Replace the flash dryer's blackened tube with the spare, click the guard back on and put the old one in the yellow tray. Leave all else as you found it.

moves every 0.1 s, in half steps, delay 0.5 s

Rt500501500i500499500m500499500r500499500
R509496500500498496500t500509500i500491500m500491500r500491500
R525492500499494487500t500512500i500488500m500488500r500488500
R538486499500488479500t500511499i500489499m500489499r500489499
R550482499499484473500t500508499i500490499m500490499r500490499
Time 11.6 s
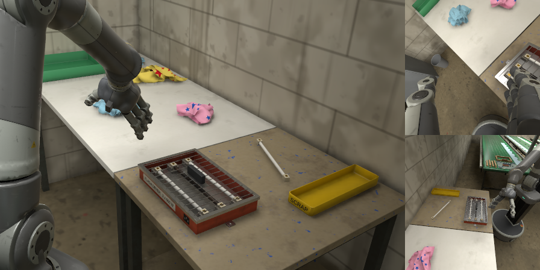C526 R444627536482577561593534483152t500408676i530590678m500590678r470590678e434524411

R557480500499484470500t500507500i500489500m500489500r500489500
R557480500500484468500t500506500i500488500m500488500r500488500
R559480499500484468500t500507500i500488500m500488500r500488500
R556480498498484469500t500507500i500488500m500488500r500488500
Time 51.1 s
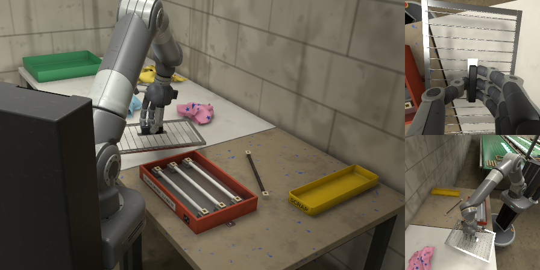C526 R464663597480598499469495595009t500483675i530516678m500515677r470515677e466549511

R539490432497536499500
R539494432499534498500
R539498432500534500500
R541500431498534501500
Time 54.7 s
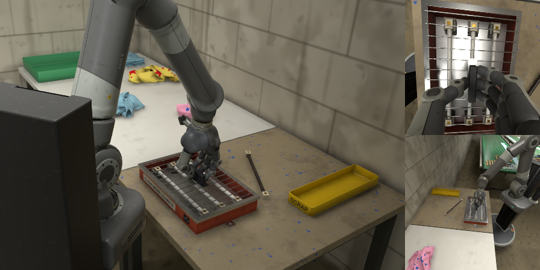C526 R505667526495598520582492557009t500483674i530516678m500515677r470515677e463525467

R502516499
R502508499
R502502499
R502496499
R502494499
hold
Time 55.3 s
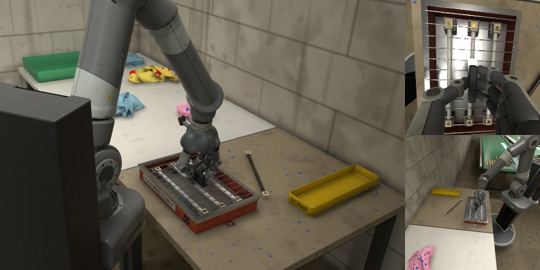C526 R505668526496598521582492557009t500483674i530516678m500515677r470515677e463525467

hold
R502498499t500519491i500489496m500489496r500490496
Rt500501500i500499500m500499500r500499500
Rt500499500i500501500m500501500r500501500
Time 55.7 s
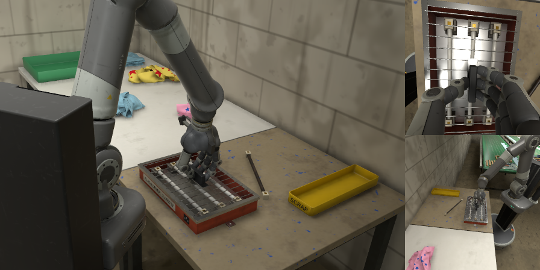C526 R505667526495598520582492557009t500483674i530516678m500516677r470515677e463525467

Rt500498500i500503500m500503500r500503500
Rt500497499i500504499m500504499r500504499
Rt500494500i500507500m500507500r500507500
Rt500493500
Rt500495501
R498502501
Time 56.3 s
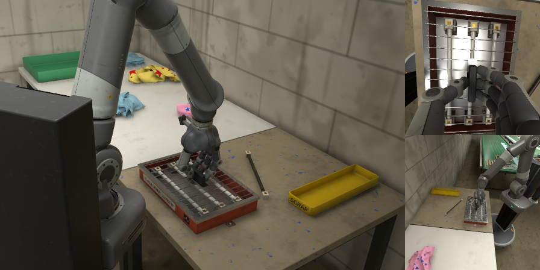C526 R505667526495598520582492557013t500481675i530517678m500517678r470516678e463525467

R498504501r500501500
hold
hold
hold
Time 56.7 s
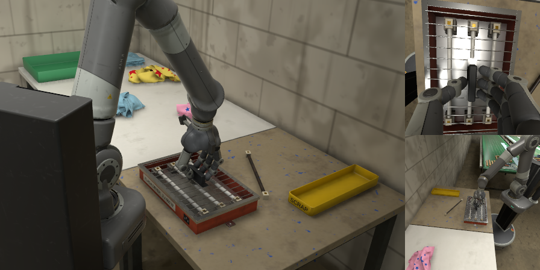C526 R505667526495598520582492557023t500476675i530523678m500523678r470522677e463525467

R499474498t500503499i500498499m500499500
R503450501t500513496i500493498m500494499r500494499
R517444506506506494500t500503499i500498500m500499500r500499500
R535454517509510488500t500513495i500493498m500493498r500493498
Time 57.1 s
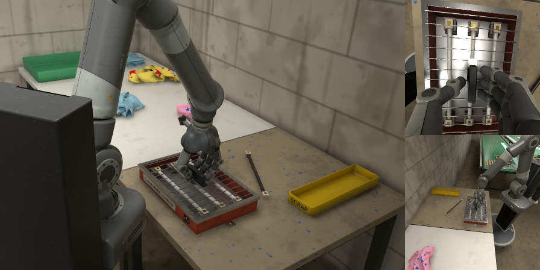C526 R505668526495598520582492557028t500473676i530524678m500524678r470524677e463525467

R559472526512518484500t500496502i500501501m500500501r500500501
R579490538514524485500t500504499i500498499m500497499r500497499
R591504543510526490500t500494503i500503501m500502501r500502501
R594512543504528495500i500502501
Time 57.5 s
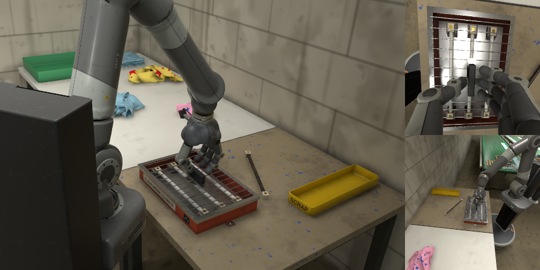C526 R506660526496598521582491557019t500479674i530521677m500521677r470522677e460523463

R595518545497528502500t500495502m500502501r500502501
R593524546489528509500
R586530543483526514500
R579532538479522516500
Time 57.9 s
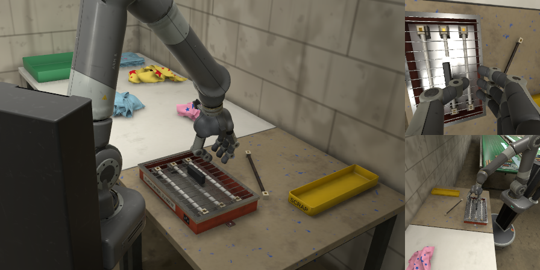C526 R521655533510595529588478542014t500481674i530519677m500519677r470520677e459523462

R569532532477518516500
R558534529478516515500
R541536523484512512500
R526534513489508509500
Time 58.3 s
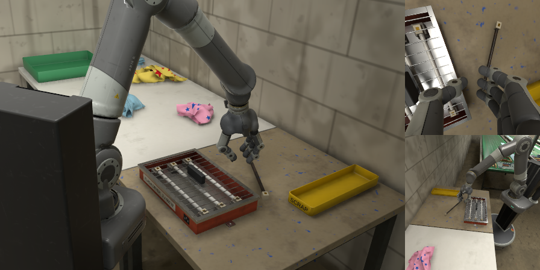C526 R542660543511597521596484524020t500477675i530521678m500521678r470521678e471530478

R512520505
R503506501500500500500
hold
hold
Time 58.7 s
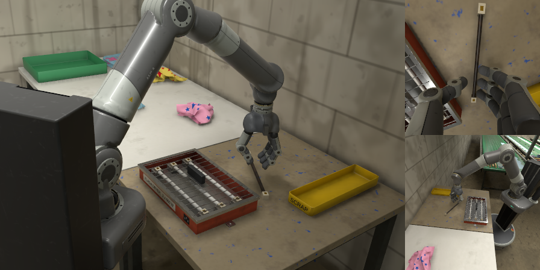C526 R556667549500600503599500512021t500477676i530521678m500521678r470521678e484545498

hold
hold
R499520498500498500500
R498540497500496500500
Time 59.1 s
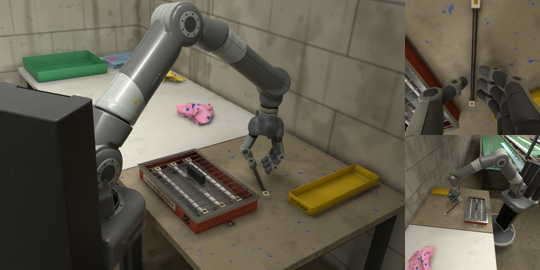C526 R558671550497600500600503509021t500477676i530521678m500521678r470521678e489552503

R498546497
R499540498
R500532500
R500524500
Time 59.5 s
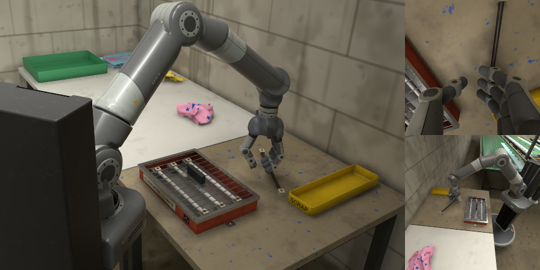C526 R558671550497600500599503510021t500477676i530521678m500521678r470521678e489552503

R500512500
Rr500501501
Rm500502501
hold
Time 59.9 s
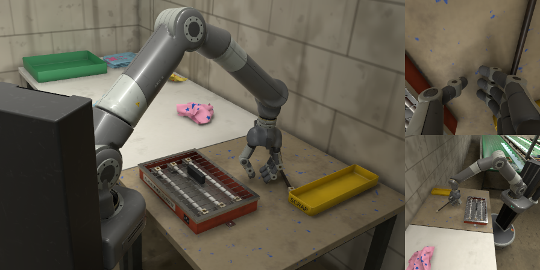C526 R558681550497600500599503511021t500477676i530521678m500521678r470521678e491556505

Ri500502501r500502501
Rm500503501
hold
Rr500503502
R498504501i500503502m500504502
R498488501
